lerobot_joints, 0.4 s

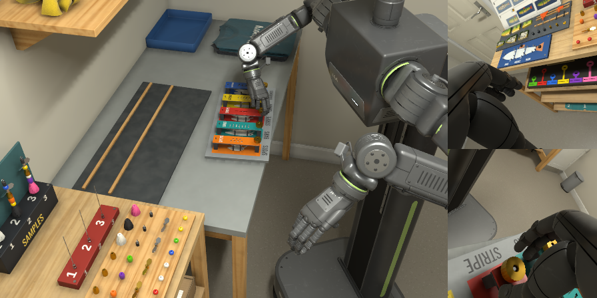R joints -50 60 19 105 99 -70 -109, 208 -392 887, 0 0 -100, -12 99 0, 38, tips 13 14 105, 20 64 105, 5 65 105, -8 34 55, -18 33 50. L joints 116 104 -101 136 -109 77 -137, 380 389 1194, 0 0 -100, -99 -17 0, 81, tips 13 10 103, 18 -89 104, 3 -90 105, -11 -90 102, -24 -88 86. Torso joints 861. Base. Camera 698 927 1963, -19 -72 -67, -96 27 -2
{"right_j1.pos": -50.4, "right_j2.pos": 59.8, "right_j3.pos": 19.2, "right_j4.pos": 105.2, "right_j5.pos": 99.3, "right_j6.pos": -70.3, "right_j7.pos": -108.5, "right_grip.pos": 47, "right_thumb_x.pos": 12.7, "right_thumb_y.pos": 13.8, "right_thumb_z.pos": 104.6, "right_index_x.pos": 19.6, "right_index_y.pos": 64.5, "right_index_z.pos": 105.0, "right_middle_x.pos": 5.2, "right_middle_y.pos": 64.6, "right_middle_z.pos": 105.4, "right_ring_x.pos": -8.3, "right_ring_y.pos": 34.0, "right_ring_z.pos": 55.4, "right_little_x.pos": -18.0, "right_little_y.pos": 32.5, "right_little_z.pos": 50.1, "left_j1.pos": 116.0, "left_j2.pos": 103.9, "left_j3.pos": -101.0, "left_j4.pos": 135.9, "left_j5.pos": -109.0, "left_j6.pos": 77.0, "left_j7.pos": -137.2, "left_grip.pos": 100, "left_thumb_x.pos": 12.7, "left_thumb_y.pos": 10.4, "left_thumb_z.pos": 103.3, "left_index_x.pos": 17.7, "left_index_y.pos": -89.0, "left_index_z.pos": 104.3, "left_middle_x.pos": 3.3, "left_middle_y.pos": -89.5, "left_middle_z.pos": 105.2, "left_ring_x.pos": -10.5, "left_ring_y.pos": -90.1, "left_ring_z.pos": 102.1, "left_little_x.pos": -23.7, "left_little_y.pos": -87.9, "left_little_z.pos": 85.7, "t1.pos": 860.9, "forward.pos": 0.0, "left.pos": 0.0, "turn_left.pos": 0.0}

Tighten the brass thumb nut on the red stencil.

{"right_j1.pos": -49.9, "right_j2.pos": 59.9, "right_j3.pos": 18.5, "right_j4.pos": 104.6, "right_j5.pos": 99.3, "right_j6.pos": -70.2, "right_j7.pos": -108.7, "right_grip.pos": 32, "right_thumb_x.pos": 12.7, "right_thumb_y.pos": 22.8, "right_thumb_z.pos": 104.6, "right_index_x.pos": 19.6, "right_index_y.pos": 56.5, "right_index_z.pos": 105.0, "right_middle_x.pos": 5.2, "right_middle_y.pos": 55.6, "right_middle_z.pos": 105.4, "right_ring_x.pos": -8.3, "right_ring_y.pos": 34.1, "right_ring_z.pos": 55.4, "right_little_x.pos": -17.9, "right_little_y.pos": 32.5, "right_little_z.pos": 50.2, "left_j1.pos": 116.0, "left_j2.pos": 103.9, "left_j3.pos": -101.0, "left_j4.pos": 135.9, "left_j5.pos": -109.0, "left_j6.pos": 76.9, "left_j7.pos": -137.2, "left_grip.pos": 100, "left_thumb_x.pos": 12.7, "left_thumb_y.pos": 10.4, "left_thumb_z.pos": 103.3, "left_index_x.pos": 17.7, "left_index_y.pos": -89.0, "left_index_z.pos": 104.3, "left_middle_x.pos": 3.3, "left_middle_y.pos": -89.5, "left_middle_z.pos": 105.2, "left_ring_x.pos": -10.5, "left_ring_y.pos": -90.1, "left_ring_z.pos": 102.1, "left_little_x.pos": -23.7, "left_little_y.pos": -87.9, "left_little_z.pos": 85.7, "t1.pos": 860.9, "forward.pos": 0.0, "left.pos": 0.0, "turn_left.pos": 0.0}
